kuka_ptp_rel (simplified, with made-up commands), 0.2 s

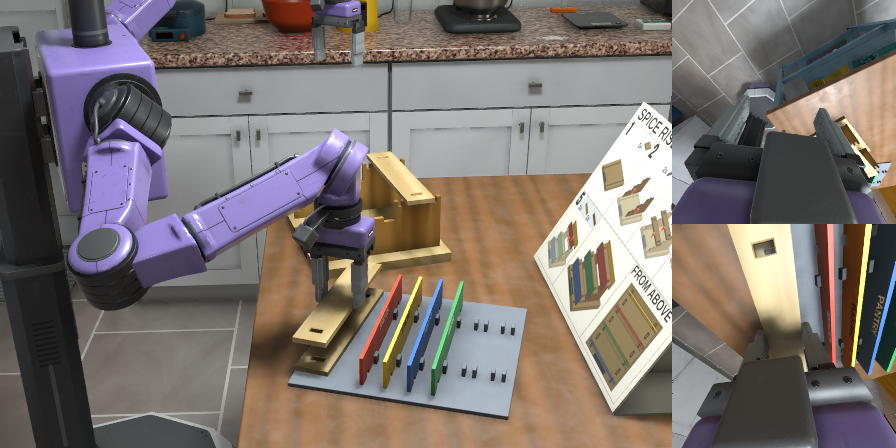R joints 136 122 56 123 -54 -138 10, 311 -502 65, 0 0 -100, 74 -67 0, 48. L joints 126 29 60 72 87 110 -151, 584 192 241, 0 0 -100, 50 -87 0, 94. Torso joints 692. Base. Camera -86 -1545 689, 32 85 -41, 93 -36 -2

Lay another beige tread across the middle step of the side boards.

R: PTP_REL {A1 0.11, A2 -7.03, A3 -0.51, A4 1.90, A5 3.88, A6 2.07, A7 1.28}
R: GRIP(38.3)
